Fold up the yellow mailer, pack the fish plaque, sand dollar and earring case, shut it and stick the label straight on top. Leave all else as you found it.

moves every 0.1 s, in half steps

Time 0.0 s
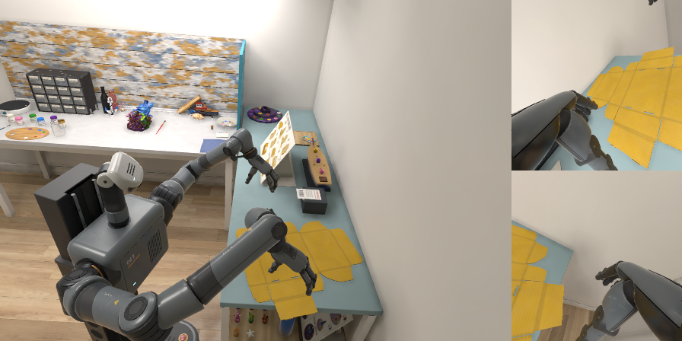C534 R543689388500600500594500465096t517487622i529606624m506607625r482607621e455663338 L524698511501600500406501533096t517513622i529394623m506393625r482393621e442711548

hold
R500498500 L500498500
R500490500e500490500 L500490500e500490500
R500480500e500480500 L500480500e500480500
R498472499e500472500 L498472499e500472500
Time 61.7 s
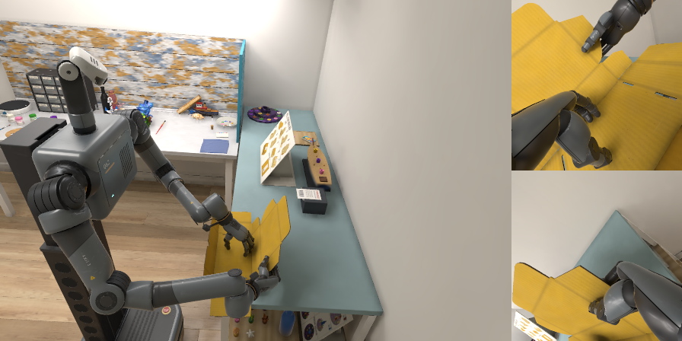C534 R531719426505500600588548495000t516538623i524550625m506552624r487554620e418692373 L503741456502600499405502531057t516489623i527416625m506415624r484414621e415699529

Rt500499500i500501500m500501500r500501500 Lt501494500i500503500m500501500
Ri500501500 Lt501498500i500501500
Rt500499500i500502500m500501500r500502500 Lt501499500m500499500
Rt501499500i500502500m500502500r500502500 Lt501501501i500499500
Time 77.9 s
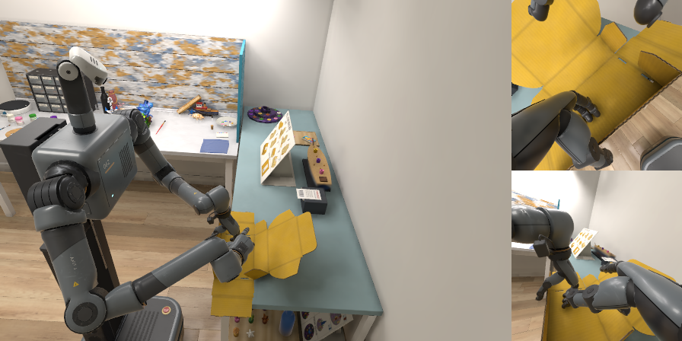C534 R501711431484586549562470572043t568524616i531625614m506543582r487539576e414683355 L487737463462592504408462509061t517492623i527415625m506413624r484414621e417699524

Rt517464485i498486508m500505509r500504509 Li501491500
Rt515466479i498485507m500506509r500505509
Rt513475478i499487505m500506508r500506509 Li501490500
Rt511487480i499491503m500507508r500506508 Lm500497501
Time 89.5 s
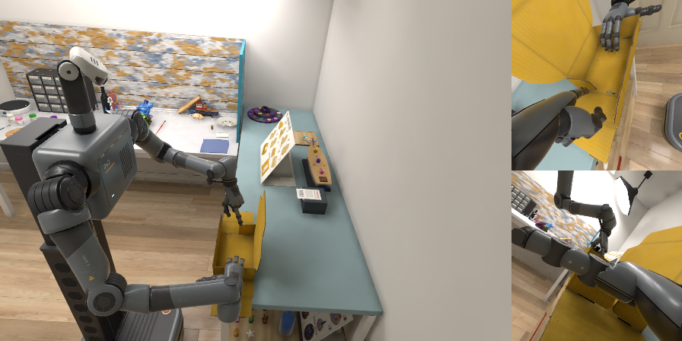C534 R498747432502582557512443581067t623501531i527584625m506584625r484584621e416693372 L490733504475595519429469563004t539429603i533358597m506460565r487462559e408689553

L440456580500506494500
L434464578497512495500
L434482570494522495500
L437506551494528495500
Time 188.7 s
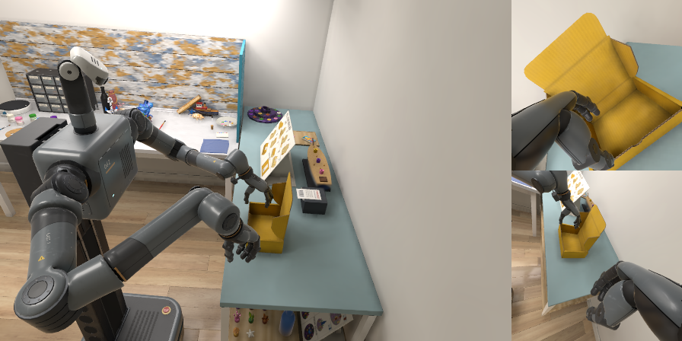C534 R502667390488599492576515564020t517528624i525565625m506565624r486566621e416637332 L520711499498600501400497509070t517497623i527411625m506410625r484410621e424683552

R506430508506514487500 L431450557502508515500
R503470503502506494500 L430454558502510515500
L430454558502510515500
L432454560502510515500
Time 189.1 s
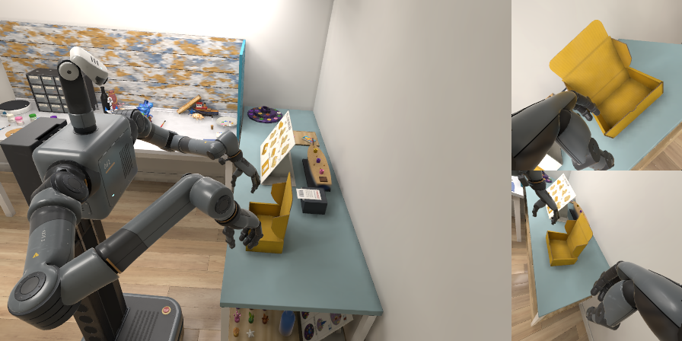C534 R503657391493600495580509559020t517528624i525565625m506565624r486566621e416634331 L504700512488599503402488516070t517497623i527411625m506410625r484410621e414677562

L433454558504510517500
L430452558504508517500
L430452558502508515500
L430454558502510515500
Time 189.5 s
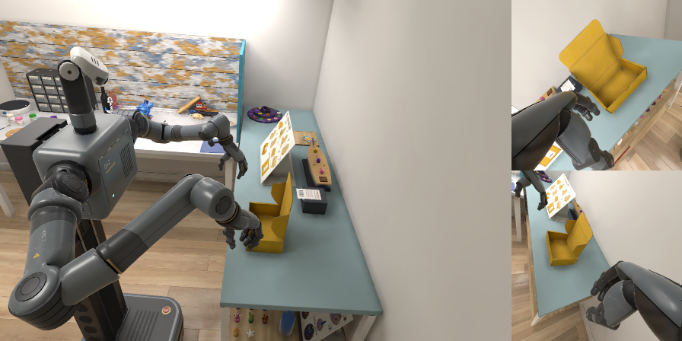C534 R503658391493600495580509559020t517528624i525565625m506565624r486566621e416634331 L489690525478597506405477522070t517497623i527411625m506410625r484410621e404672569

L432454560502510515500e456474523
L432454560505508515500e450450533
L432454560505508515500e444430539
L431454557502510515500e441426534
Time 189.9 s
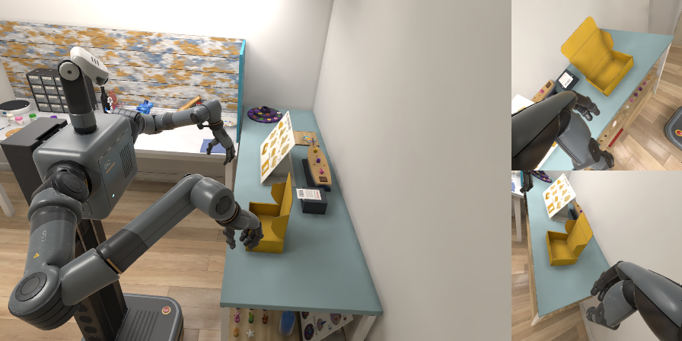C534 R503658391493600495580509559020t517528624i525565625m506565624r486566621e416634331 L474680538469594511410467527070t517497623i527411625m506410625r484410621e393662576

L452466540501506511500e459448520
L480484517500502506500e485474508
hold
hold
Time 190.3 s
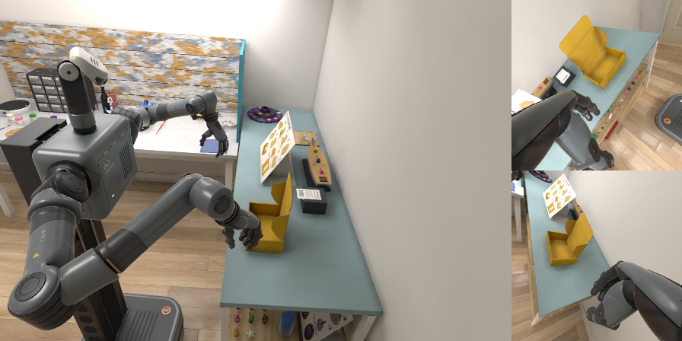C534 R503658391493600495580509559020t517528624i525565625m506565624r486566621e416635331 L467675543465593512412463530070t517497623i527411625m506410625r484410621e387656578

hold
hold
hold
R497498500 L496498502
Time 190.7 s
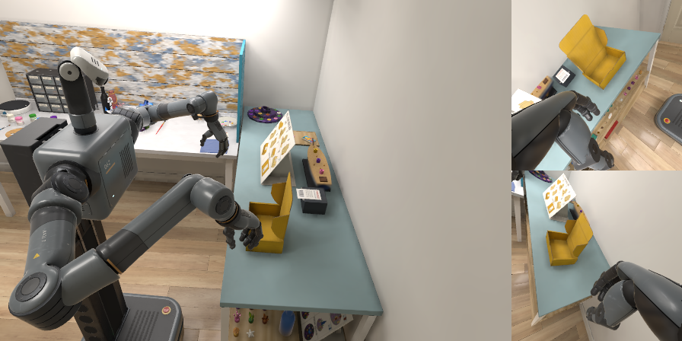C534 R503658391493600495580509559020t517528624i525565625m506565624r486566621e416635331 L468675543465593512412463530070t517497623i527411625m506410625r484410621e387656579

hold
L500500500
hold
hold
B499500501
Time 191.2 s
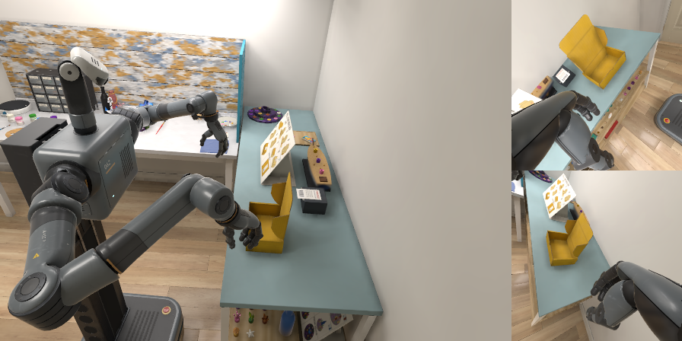C534 R503658391493600495580509559020t517528624i525565625m506565624r486566621e416634331 L467675544465593512412463530070t517497623i527411625m506410625r484410621e387656578

B497500507
R497500500 B492500516
B486500527
R495496503 B480499536
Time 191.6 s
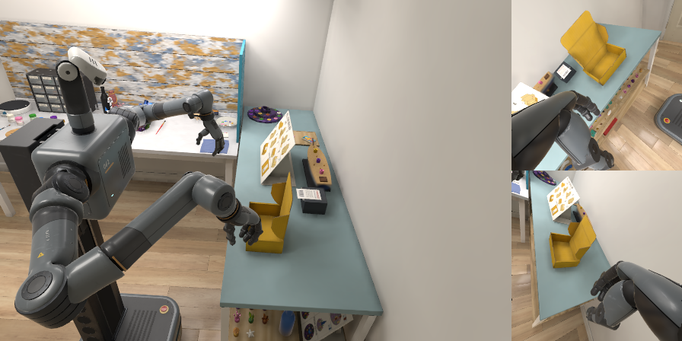C534 R503658397493600495578509562020t517528624i525565625m506565624r486566621e417634334 L461675547464593511411462526070t517497623i527411625m506410625r484410621e378656579

R493496505 L492498503 B476499544
B472499551
R499498502 B468498557
L498500499 B464498565
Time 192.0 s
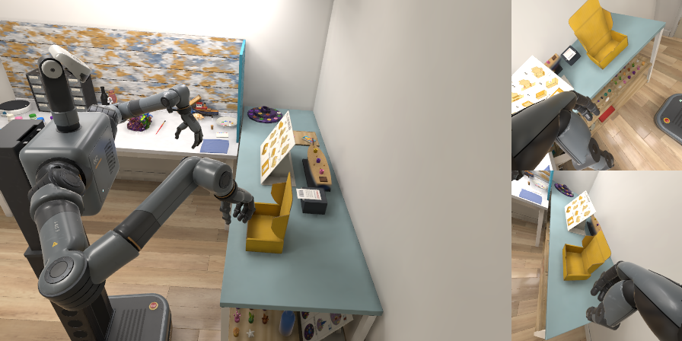C534 R497658418494600494567509574020t517528624i525565625m506565624r486566621e424634342 L433675560463593505408462512070t517497623i527411625m506410625r484410621e347656579

B461498570
B459497573
L496498499 B458497577
L497498500 B457497579
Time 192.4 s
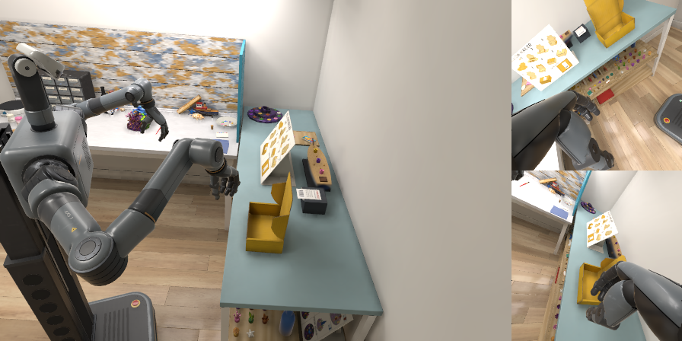C534 R484657447496600492549509587020t517528624i525565625m506565624r486566621e430635356 L389675571463593496408463491070t517497623i527411625m506410625r484410621e302656569

R500500500 B456497578
B456497579
R500500497 B457497577
B459497574
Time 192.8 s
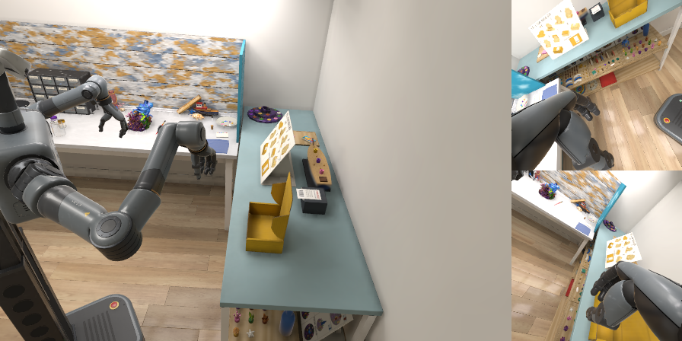C534 R464657473498600491526509596020t517528624i525565625m506565624r486566621e433635372 L341675571465593487413463469070t517497623i527411625m506410625r484410621e257656548

B461497569
B464497564
L504500498 B468498557
R504502498 B472498549
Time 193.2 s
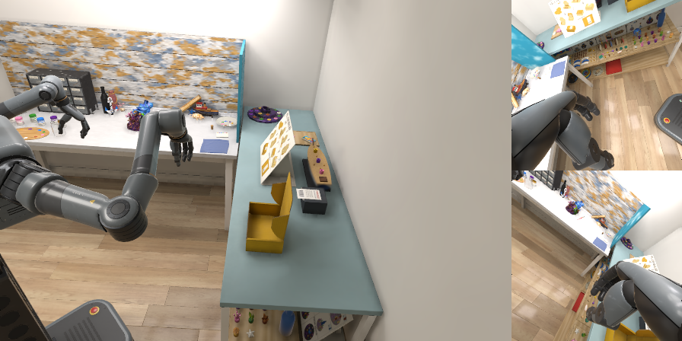C534 R442657491499600491506509599020t517528624i525565625m506565624r486566621e433635386 L302675562468593481421463452070t517497623i527411625m506410625r484410621e225656522

B476498542
L504500501 B480499534
R503500500 B486499524
L504500501 B491499515
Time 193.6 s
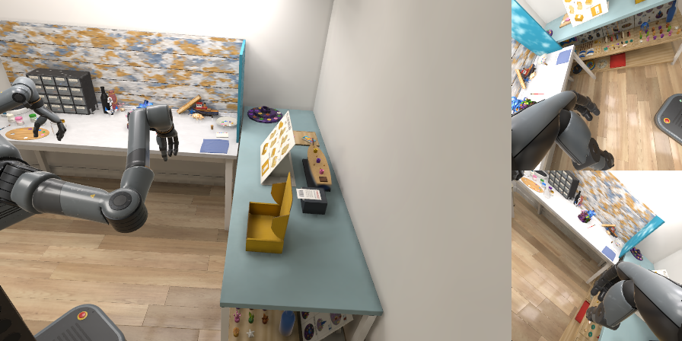C534 R429657498501600491496509600020t517528624i525565625m506565624r486566621e431634393 L283675553471593477426463444070t517497623i527411625m506410625r484410621e210656506

R506502500 L506500502 B496499508
L506500502 B502499503
B510499501
B517499502
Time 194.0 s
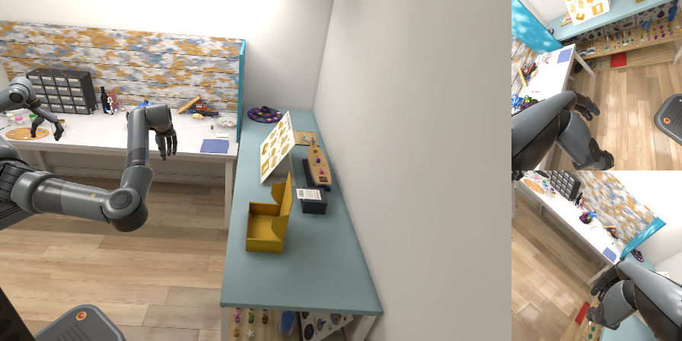C534 R429657499501600491495509600020t517528624i525565625m506565624r486566621e431634394 L283675553471593477427463443070t517497623i527411625m506410625r484410621e210656506

B523499504
B529500505
B536500506
B542500505
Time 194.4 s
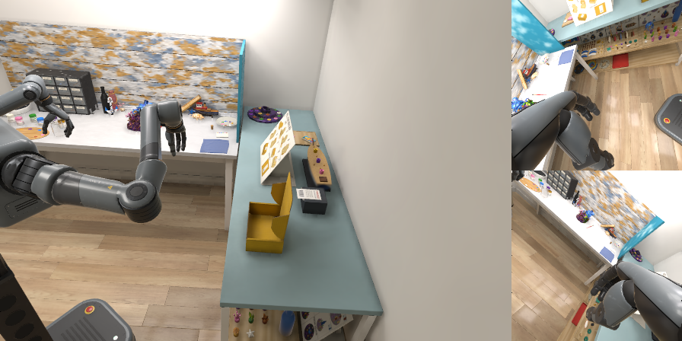C534 R436657507500600491495509600020t517528624i525565625m506565624r486566621e439634404 L289675562470593477426463443070t517497623i527411625m506410625r484410621e217656516

B547500504
B552500503
B556500503
B560500503
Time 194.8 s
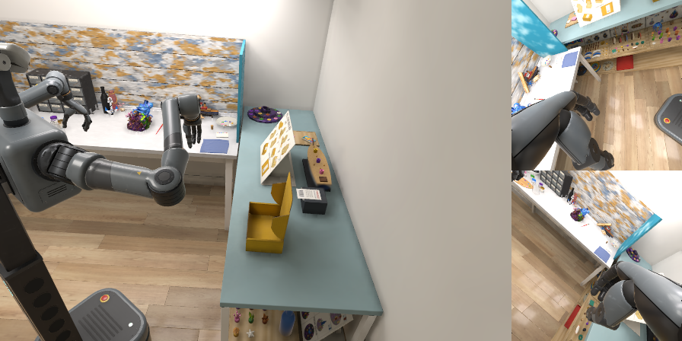C534 R449657524500600491495509600020t517528624i525565625m506565624r486566621e453634422 L302675579470593477427463443070t517497623i527411625m506410625r484410621e231656534

B564501503
B567501503
B569501501
B571501500
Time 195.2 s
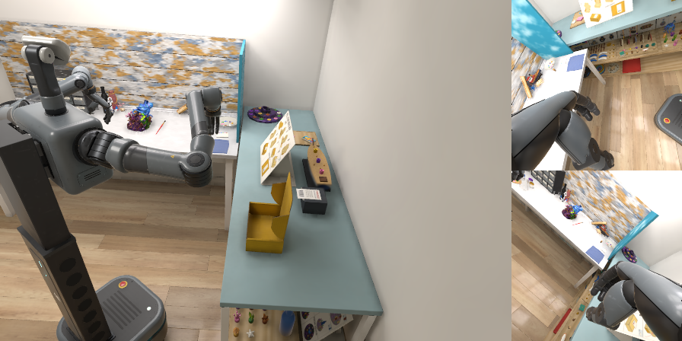C534 R468657551500600491495509599020t517528624i525565625m506565624r486566621e470634445 L321675605470593477427463443070t517497623i527411625m506410625r484410621e248656557

B572501500
B571501499
B571500498
B570500498
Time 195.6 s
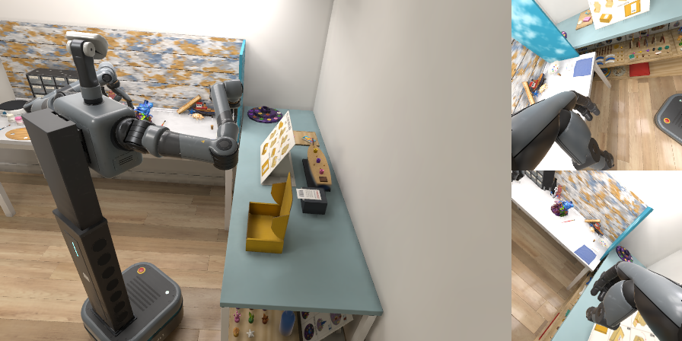C534 R487658576500600491495509599020t517528624i525565625m506565624r486566621e489634471 L340675630470593477427463443070t517497623i527411625m506410625r484410621e267656582

B568500499
B565500500
B562500499
B559500499
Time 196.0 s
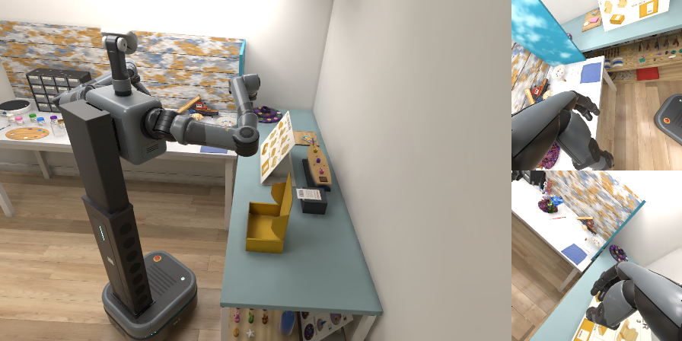C534 R505658599500600491495509599020t517528624i525565625m506565624r486566621e507634493 L359675654470593477427462443070t517497623i527411625m506410625r484410621e285656606

B554500499
B549500499
B544500500
B539500500
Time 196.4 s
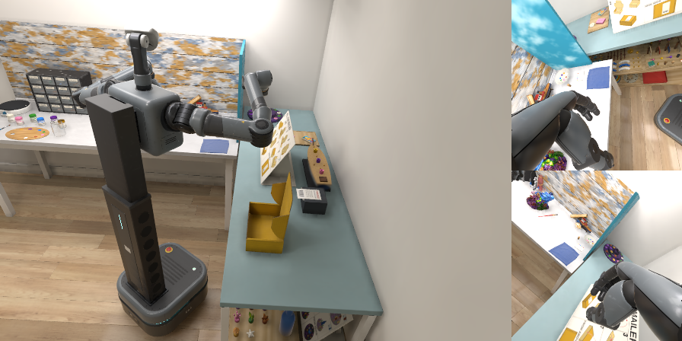C534 R519658617500600491495509599020t517528624i525565625m506565624r486566621e520634511 L372675671470593477427462443070t517497623i527411625m506410625r484410621e299656624

B532500500
B526500500
B519500500
B512500500
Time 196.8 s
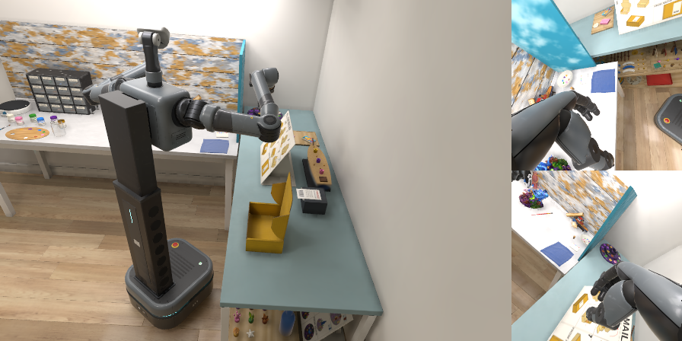C534 R526658626500600491495509599020t517528624i525565625m506565624r486566621e528634520 L379675681470593477427462443070t517497623i527411625m506410625r484410621e306656633

B506500499
hold
B501500499
B501500499
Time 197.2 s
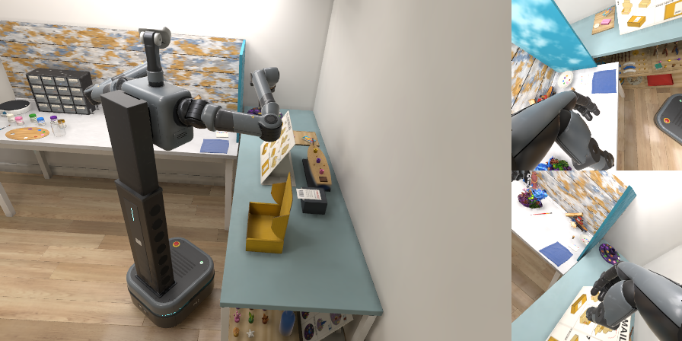C534 R526657627500600491495509599020t517528624i525565625m506565624r486566621e529634522 L380675682470593477427463443070t517497623i527411625m506410625r484410621e307656634

B503500500
B504500500
B505500500
B505500500
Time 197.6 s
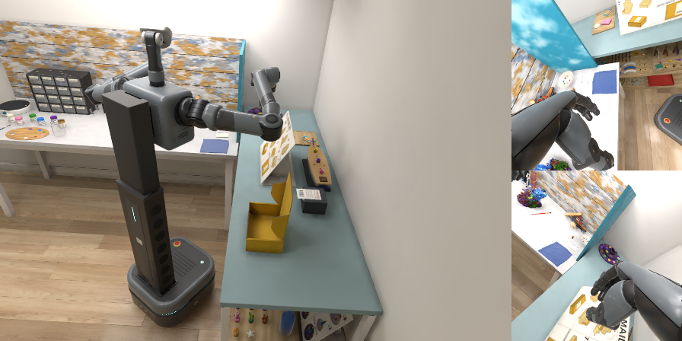C534 R528658628500600491495509599020t517528624i525565625m506565624r486566621e530634523 L381675683470593477427463443070t517497623i527411625m506410625r484410621e308656636

B506500500
B507500500
B508500500
B509500500
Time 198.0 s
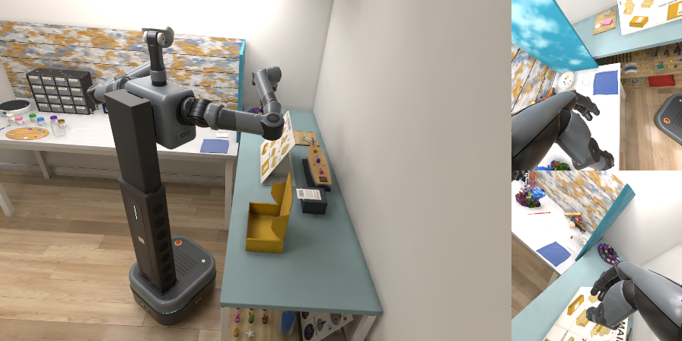C534 R529657630500600491495509600020t517528624i525565625m506565624r486566621e531634525 L383675685470593477426463443070t517497623i527411625m506410625r484410621e310656638

B509500500
B509500500
B510500500
B510500500
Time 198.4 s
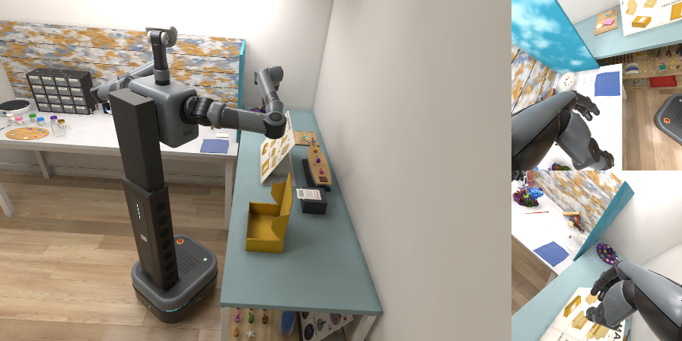C534 R532657633500600491495509599020t517528624i525565625m506565624r486566621e534634529 L385675688470593477427463443070t517497623i527411625m506410625r484410621e312656641

B510500500
B511500500
B511500500
B510500500
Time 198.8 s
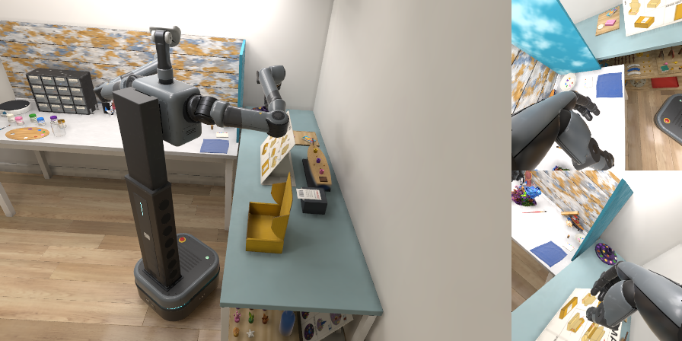C534 R535657637500600491495509599020t517528624i525565625m506565624r486566621e537634532 L388675692470593477426463443070t517497623i527411625m506410625r484410621e315656645

B510500500
B511500500
B511500500
B510500500
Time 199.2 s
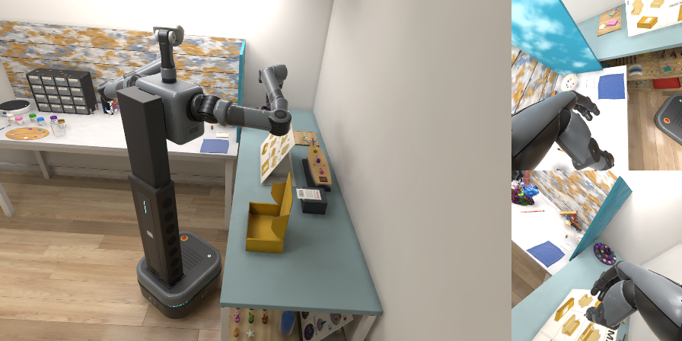C534 R538657641500600491495509600020t517528624i525565625m506565624r486566621e540634536 L391675696470593477426463443070t517497623i527411625m506410625r484410621e318656649

B509500500
B509500500
B508500500
B508500500
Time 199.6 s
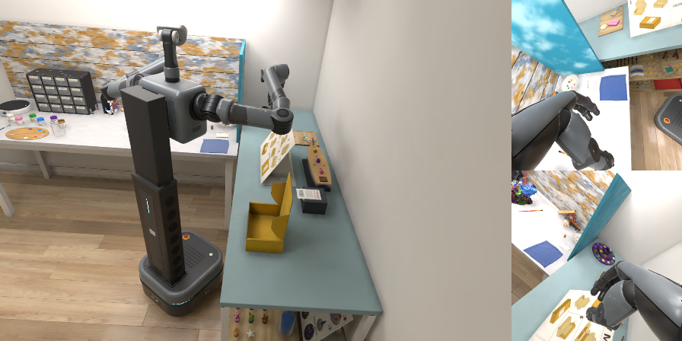C534 R540657644500600491495509599020t517528624i525565625m506565624r486566621e542634539 L393675699470593477426463443070t517497623i527411625m506410625r484410621e320656652

B507500500
B506500500
B506500499
B505500499
